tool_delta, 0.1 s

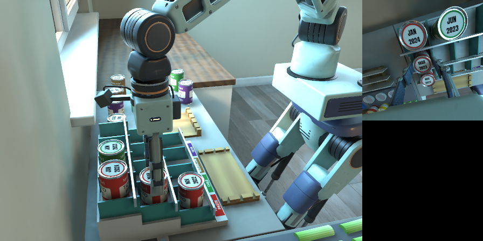R -52 390 486, 0 100 1, -23 -1 97, 60. Base. Camera 1299, 0 48 88, 100 0 0

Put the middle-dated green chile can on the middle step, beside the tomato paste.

R500501477500500500500 B500500500
